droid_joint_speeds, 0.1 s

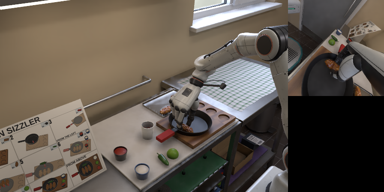R joints 20 32 95 -118 -86 75, 574 -59 52, 1 1 -100, -2 100 1, 19, tips 21 38 176, 21 93 177, 9 64 89, -15 61 80, -31 59 72. Torso joints 529. Base. Camera -54 759 798, 64 -58 -50, -67 -75 0

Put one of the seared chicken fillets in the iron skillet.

[0.01, -0.11, 0.00, 0.04, -0.07, 0.15, 0.84, 0.000, 0.000, 0.000, 0.000, 0.000, 0.000, 0.000, 0.000, 0.000, 0.013, -0.005, 0.003, -0.021, 0.006, -0.006, 0.000, 0.000, 0.000, 0.00]
